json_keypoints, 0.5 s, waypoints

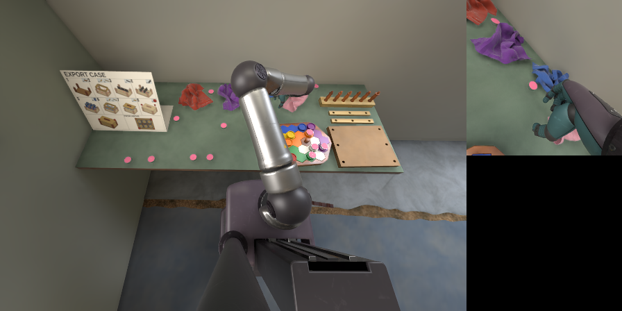R 638 -93 118, 0 0 -100, 96 29 0, 30, tips 15 15 124, 15 78 125, 7 44 74, -10 40 66, -21 39 59. Base. Camera 2 154 798, 41 0 -91, 0 -100 0
{"arm": {"points": [638.8, -93.4, 238.0, 614.4, -100.2, 118.1, 662.5, -85.5, 118.0], "thumb": [15.0, 15.4, 124.2], "index": [15.0, 77.7, 125.2], "middle": [6.7, 43.7, 74.3], "ring": [-10.1, 40.4, 66.0], "little": [-21.2, 39.2, 59.4]}, "base": [0.0, 0.0, 0.000]}

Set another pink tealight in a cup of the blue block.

{"arm": {"points": [740.9, -35.5, 190.1, 716.8, -42.5, 70.1, 765.2, -28.2, 70.2], "thumb": [15.1, 15.6, 124.3], "index": [15.0, 77.0, 125.2], "middle": [6.7, 43.7, 74.4], "ring": [-10.1, 40.5, 66.2], "little": [-21.6, 39.1, 59.4]}, "base": [0.4, -0.1, 0.000]}
